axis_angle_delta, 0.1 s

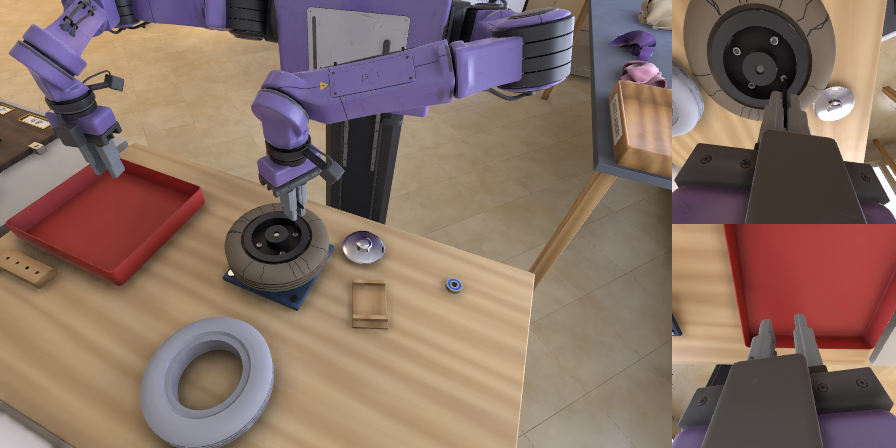R 431 -420 172, 0 0 -100, 0 -100 0, 25. L 439 -47 152, 0 0 -100, -80 59 0, 8. Base. Camera 898 123 637, -67 -13 -73, -22 98 2

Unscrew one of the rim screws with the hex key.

right position: 0.0 0.0 0.0
left position: 0.1 -0.2 0.0; rotation: 0.00 0.00 -1.00 40.7; gripper: 0.0
base: 0.0 0.0 0.0
